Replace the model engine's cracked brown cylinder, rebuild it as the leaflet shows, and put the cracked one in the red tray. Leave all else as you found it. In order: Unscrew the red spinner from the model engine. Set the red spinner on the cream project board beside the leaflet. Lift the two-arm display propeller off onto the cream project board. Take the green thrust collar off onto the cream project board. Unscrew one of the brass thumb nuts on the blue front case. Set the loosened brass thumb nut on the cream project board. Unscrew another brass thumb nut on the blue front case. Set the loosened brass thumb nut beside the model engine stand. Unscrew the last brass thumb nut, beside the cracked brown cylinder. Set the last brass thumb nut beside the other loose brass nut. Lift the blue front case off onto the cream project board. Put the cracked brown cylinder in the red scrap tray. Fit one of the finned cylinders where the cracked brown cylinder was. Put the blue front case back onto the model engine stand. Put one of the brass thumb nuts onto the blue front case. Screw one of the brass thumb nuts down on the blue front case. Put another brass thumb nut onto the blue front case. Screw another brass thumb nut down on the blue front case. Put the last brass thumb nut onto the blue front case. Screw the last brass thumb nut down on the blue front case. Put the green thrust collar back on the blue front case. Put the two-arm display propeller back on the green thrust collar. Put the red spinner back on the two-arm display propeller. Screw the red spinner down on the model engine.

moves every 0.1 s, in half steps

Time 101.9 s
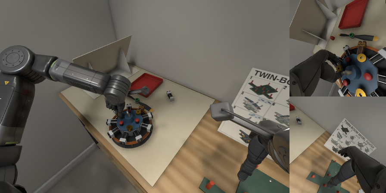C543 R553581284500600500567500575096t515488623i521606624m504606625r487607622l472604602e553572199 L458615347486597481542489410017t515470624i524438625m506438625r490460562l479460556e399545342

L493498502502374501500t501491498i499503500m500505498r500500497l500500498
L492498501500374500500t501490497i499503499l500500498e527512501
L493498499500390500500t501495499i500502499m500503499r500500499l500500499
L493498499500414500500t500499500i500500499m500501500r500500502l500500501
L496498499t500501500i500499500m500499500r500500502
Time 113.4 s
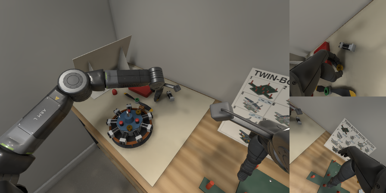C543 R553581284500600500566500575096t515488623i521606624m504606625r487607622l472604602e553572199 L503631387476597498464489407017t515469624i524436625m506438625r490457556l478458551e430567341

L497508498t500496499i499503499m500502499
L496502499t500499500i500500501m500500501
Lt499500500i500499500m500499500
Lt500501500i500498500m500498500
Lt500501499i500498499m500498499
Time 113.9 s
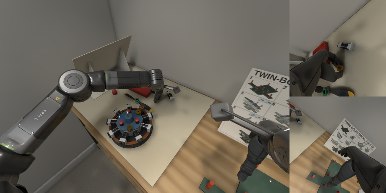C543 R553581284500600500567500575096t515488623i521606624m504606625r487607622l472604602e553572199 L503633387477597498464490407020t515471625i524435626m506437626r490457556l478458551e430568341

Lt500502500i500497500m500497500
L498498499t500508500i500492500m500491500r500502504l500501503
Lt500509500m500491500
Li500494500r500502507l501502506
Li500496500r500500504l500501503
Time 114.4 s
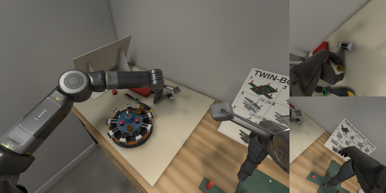C543 R553581284500600500567500575096t515488623i521606624m504606625r487607622l472604602e553572199 L503633387477597498464490407038t515479624i524427625m506427625r490459560l478460555e430568341

Lm500499500r500500504l500500503
Ll500500502
Lr500500502
Lr500500502
Ll501500501
Lr500501501
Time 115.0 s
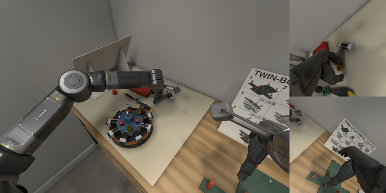C543 R553581284500600500567500575096t515488623i521606624m504606625r487607622l472604602e553572199 L503633387477597498464490407040t515480624i524425625m506426625r490459566l478460558e430568341

Ll500501501
Ll500501501
hold
hold
Li500500501
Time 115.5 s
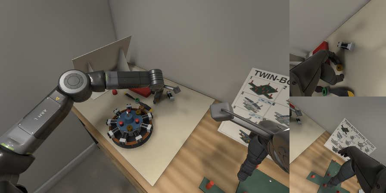C543 R553581284500600500566500575096t515488623i521606624m504606625r487607622l472604602e553572199 L503633387477597498464490407040t515480624i524425625m506426625r490460566l479461560e430568341

hold
hold
hold
hold
Li500501499
hold
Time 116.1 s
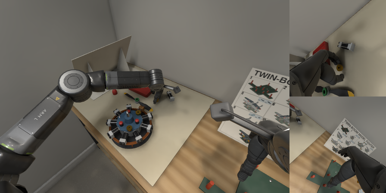C543 R553581284500600500567500575096t515488623i521606624m504606625r487607622l472604602e553572199 L503633387477597499464490407040t515480624i524426625m506426625r490460566l479461560e430568341

hold
hold
hold
hold
hold
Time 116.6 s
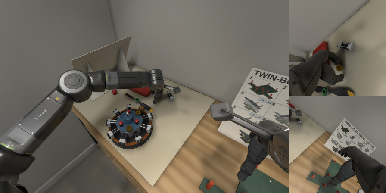C543 R553581284500600500566500575096t515488623i521606624m504606625r487607622l472604602e553572199 L503633387477597498464490407040t515480624i524426625m506426625r490460566l479461560e430568341

hold
L497486500
L497472500e502488494
L497446498e500472490
L495426493500504500500t500498500i500502500m500502500
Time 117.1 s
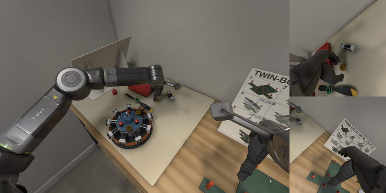C543 R553581284500600500566500575096t515488623i521606624m504606625r487607622l472604602e553572199 L503628387477597498464490407040t515480624i524426625m506426625r490460566l479461560e430565340

L491408485500514500500i500501500m500501500
L483400476500524500500t500493499i500502500m500503499r500500498l500500499
L476402463500538500500t499500500i500499500m500501500r499500500l501500500e438444504
L470416451500548500500t500496500i500502500m500503500r500500499l500500499e428448507
L466428443500556500500t500501501m500501501r500500501l500500501
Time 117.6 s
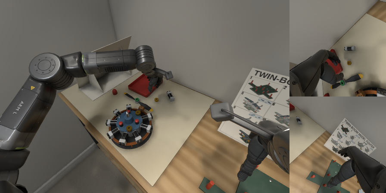C543 R553581284500600500567500575096t515488623i521606624m504606625r487607622l472604602e553572199 L499603378477597506438490422033t515476624i524428625m506429625r490460565l479461559e418552341

L464440439498560499500t500497500i500501500m500501500l500499500
L461454436498564499500t500501500i500501500l500500501
L461464433500566500500t500501500
L459470432500568500500e429502513
L460478431499568502500e433508511
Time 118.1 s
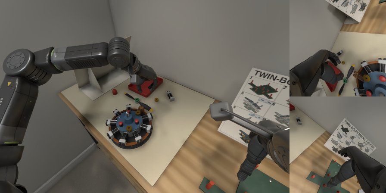C543 R553581284500600500566500575096t515488623i521606624m504606625r487607622l472604602e553572199 L490593362484597518406491468032t515477624i524430625m506430625r490460566l478461560e397549344

L459484432497568500500e442518513
L460492431497568500500e448528515
L459500432497570500500e452534516
L459506432500568500500e462532513
L459514432500568500500e467534512
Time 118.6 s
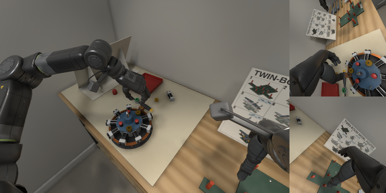C543 R553581284500600500566500575096t515488623i521606624m504606625r487607622l472604602e553572199 L480593345497597524404491528032t515477624i524430625m506430625r490460566l478461560e384555347

L461522433497566500500e474538513
L461532436497566500500e483538512
L463544440499562502500e486538512
L470554454499550502500e489538511
L479556465499534502500e495532509
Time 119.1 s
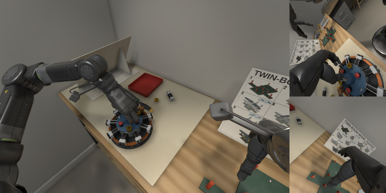C543 R553581284500600500567500575096t515488623i521606624m504606625r487607622l472604602e553572199 L473603331509597522430491571032t515477624i524430625m506430625r490460566l478461560e378564350

L486550479497520500500e498524506
L493534489e498514503
L497516498500502500500e499506502
Le506506502
hold
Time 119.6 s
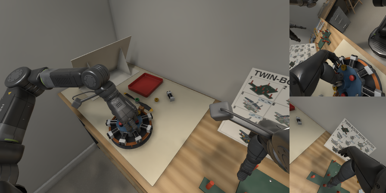C543 R553581284500600500566500575096t515488623i521606624m504606625r487607622l472604602e553572199 L471609329510597521435491575032t515477624i524430625m506430625r490460566l478461560e377567351

hold
hold
L498506496
L498514493
L498522493
L498526496
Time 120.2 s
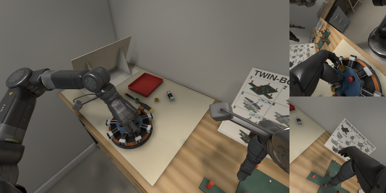C543 R553581284500600500566500575096t515488623i521606624m504606625r487607622l472604602e553572199 L471611328510597521435491575032t515477624i524430625m506430625r490460566l478461560e377569351

L500522497
L498514499t500498500i500501500m500502500
Lt500495500i500504500m500504500
Lm500504500
Lt500496500i500504500m500504500
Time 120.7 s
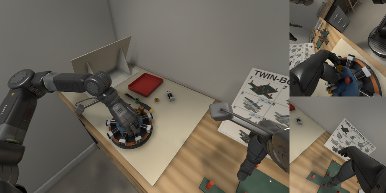C543 R553581284500600500567500575096t515488623i521606624m504606625r487607622l472604602e553572199 L471616328510597521435491575025t515473624i524433625m506433625r490460566l478461560e377570352

Lt500496500i500504500m500504500
Lt500501500i500504500m500504500
Li500504500m500504500
Li500499500m500504500
Lm500505500
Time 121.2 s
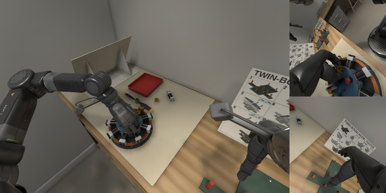C543 R553581284500600500567500575096t515488623i521606624m504606625r487607622l472604602e553572199 L471616328510597521435491575021t515473624i524436625m506439625r490460566l478461560e377570352

Lt501491498i499503499m500503499r500500499l501500499
Lt501484496i499508498m500505497r500500497l501500497
Lt501489498i500505499m500503498
L498498499498496499500t501488497i500505499m499505497r500500497l501500497
L500498497498480499500t501487496i499506498m499506497r500500497l501499497
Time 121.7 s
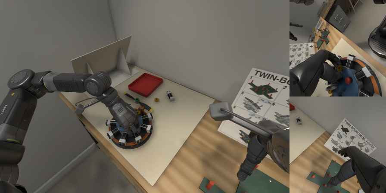C543 R553581284500600500567500575096t515488623i521606624m504606625r487607622l472604602e553572199 L471616328510597521434491575018t515471624i524437625m506439625r490460563l479461557e377570352

L500498497498460496500t502486496i499507498m499507497r500500497e485484490
L500498497499438494500t502485496r500500497l500500498
L500498497499422494500m500506498r500500497l500500498
L501498498499414492500t503485495i499507498l500500498
L502498497499412492500t503483495i498509498m500508497r500499498l500499498
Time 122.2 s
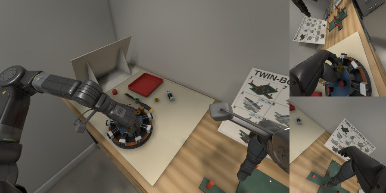C543 R553581284500600500567500575096t515488623i521606624m504606625r487607622l472604602e553572199 L471616328502597523403496523017t514470624i524438625m506439625r490460558l479460553e374565350

L502498497501406493500t504481494i498510497m500509496e538476500
L502498497502402494500t504480493m500510495l500499499
L504498498502398497500r499499499l500499499
L506498499503396500500t503484495i499508497m500508497r500499499
L506498499503412500500t501494499i499503499m500503499
